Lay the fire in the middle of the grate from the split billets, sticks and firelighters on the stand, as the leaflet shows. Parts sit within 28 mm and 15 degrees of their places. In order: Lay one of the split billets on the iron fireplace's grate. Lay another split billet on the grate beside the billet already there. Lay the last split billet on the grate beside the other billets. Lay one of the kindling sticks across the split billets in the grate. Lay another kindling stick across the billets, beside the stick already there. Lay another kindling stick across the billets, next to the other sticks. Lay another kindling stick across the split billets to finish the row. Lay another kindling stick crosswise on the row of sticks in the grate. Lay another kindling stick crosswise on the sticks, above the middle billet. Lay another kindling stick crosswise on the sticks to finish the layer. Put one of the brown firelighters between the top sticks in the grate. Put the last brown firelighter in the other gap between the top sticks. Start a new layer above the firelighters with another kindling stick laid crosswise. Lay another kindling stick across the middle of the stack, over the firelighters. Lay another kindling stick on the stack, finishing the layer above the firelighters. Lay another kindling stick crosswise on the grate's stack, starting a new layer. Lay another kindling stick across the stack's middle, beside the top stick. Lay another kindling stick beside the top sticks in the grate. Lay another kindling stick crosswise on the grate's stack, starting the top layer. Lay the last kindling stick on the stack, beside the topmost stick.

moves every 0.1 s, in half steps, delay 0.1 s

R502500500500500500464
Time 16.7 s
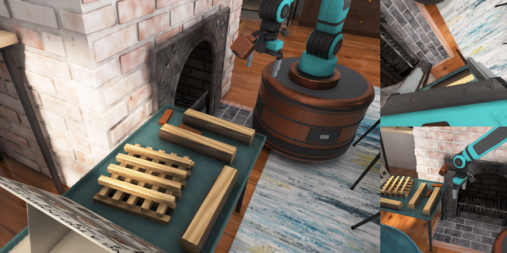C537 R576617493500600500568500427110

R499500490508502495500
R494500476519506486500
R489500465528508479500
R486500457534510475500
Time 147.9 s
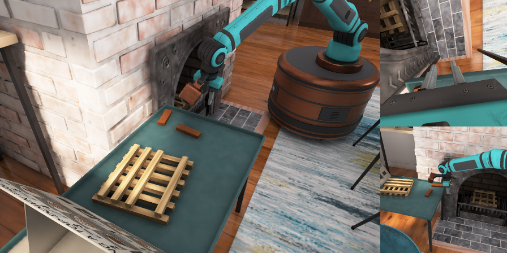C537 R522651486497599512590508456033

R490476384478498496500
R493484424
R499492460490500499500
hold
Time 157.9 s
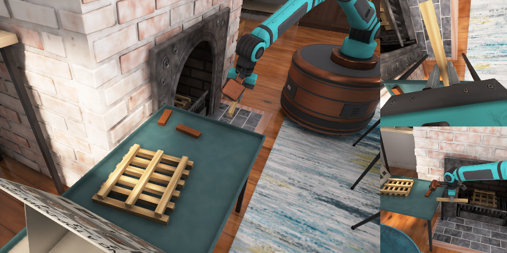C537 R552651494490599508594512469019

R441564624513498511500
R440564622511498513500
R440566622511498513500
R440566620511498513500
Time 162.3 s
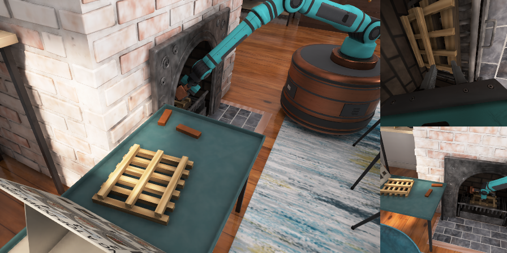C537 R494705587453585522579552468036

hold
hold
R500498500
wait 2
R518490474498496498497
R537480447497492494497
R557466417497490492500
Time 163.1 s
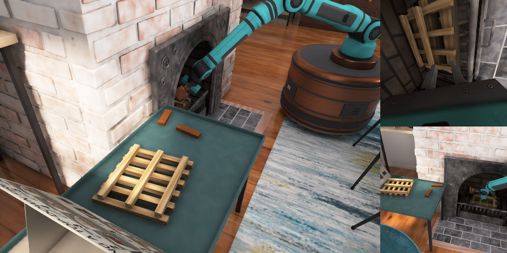C537 R497703584453586520580551468033

R568460400495488490500
R571456389495490488500
R566454382493492489500
R560452378491494489500
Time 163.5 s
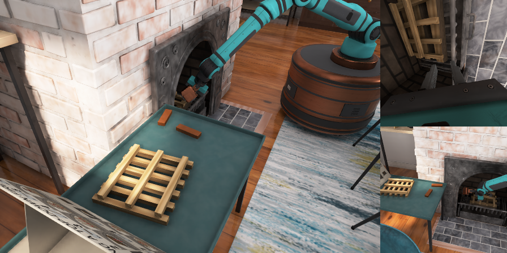C537 R508697567457589515585545472033

R553448375491496489500
R549446375489498489500
R547444375489500489500
R543442376489500491500
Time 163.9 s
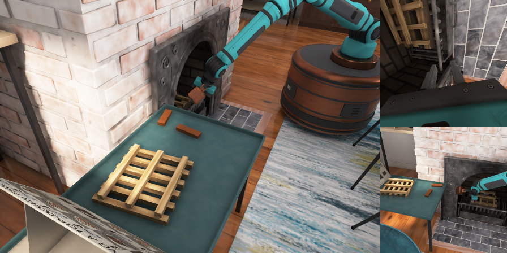C537 R516688546463592510588538471033

R543442376487500491500
R543444374487498489500
R543442374487500489500
R543442374487498489500
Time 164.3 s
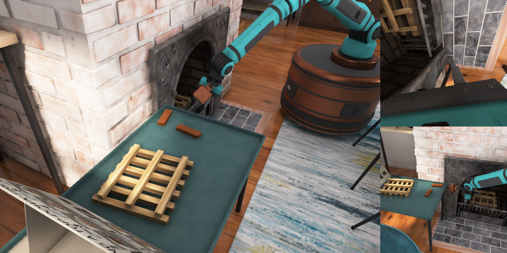C537 R523678525468595503590531469033

R543440374485498489500
R543442374485498489500
R543440374483498489500
R545442374483498489500
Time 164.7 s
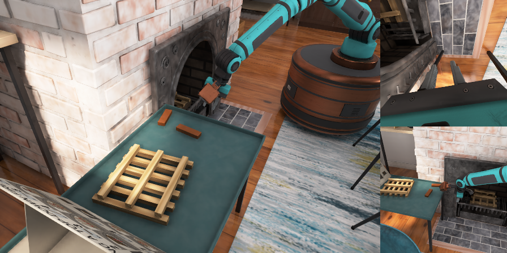C537 R530669504474596496592523468033

R545442376483498487500
R545442374483496487500
R545444374481496490500
R545446372481496490500
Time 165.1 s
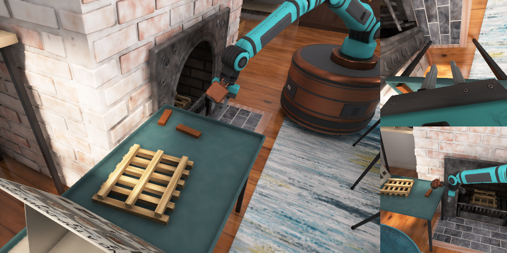C537 R538659483481597486594514467033

R545450370481496490500
R545452370479496490500
R545456370479496492500
R540458382479496494500
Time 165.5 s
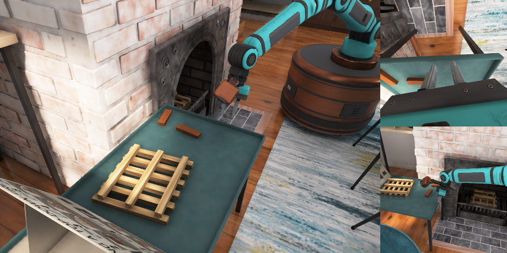C537 R545651462487596475595505468033

R535468397481496494500
R524480434
R513488465
hold
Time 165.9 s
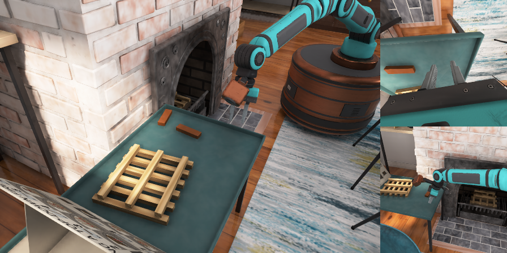C537 R550647448490594468595500470033

hold
hold
hold
B500499500
B498494500
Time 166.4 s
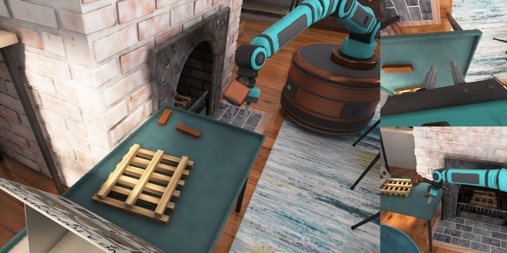C537 R550646448490594467595500470033

B495487500
B492479500
B490472500
B487466500
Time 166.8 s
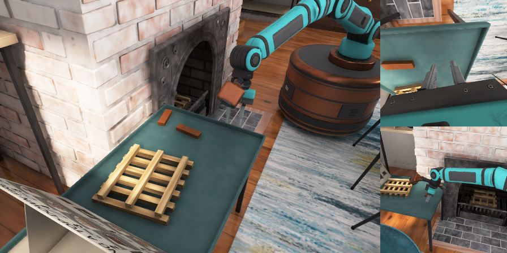C537 R542646443490594467595500470033

B485461500
B483456499
B483452499
B481448500
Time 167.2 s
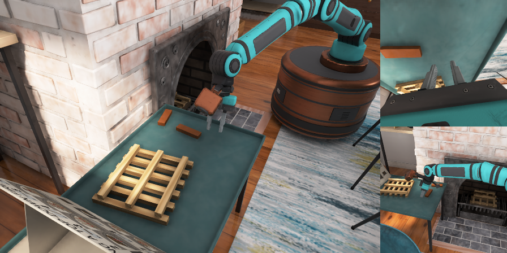C537 R523648434491594467595499470033

B480445500
B478443499
B477442499
B476441499
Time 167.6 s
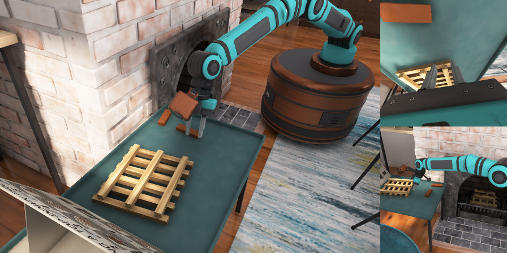C537 R503644421489594467595500470033

B476442498
B479444500
B481447501
B482450500
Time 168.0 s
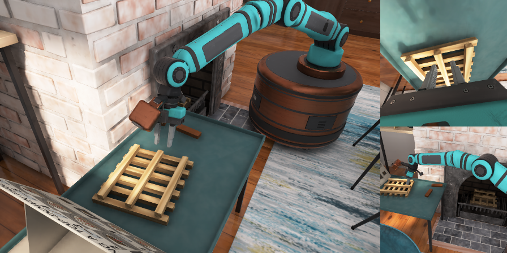C537 R479646409490594467595500470033

B483454499
B485459500
B487464500
B490470500
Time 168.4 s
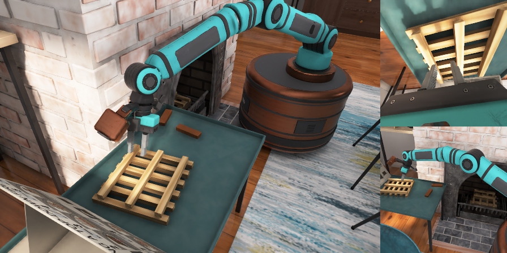C537 R461647400490594467595500470033

B492477500
B494483501
B496489500
hold
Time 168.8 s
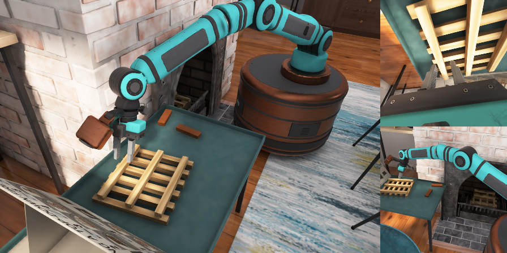C537 R454647396490594467595500469033

hold
hold
hold
R498520500
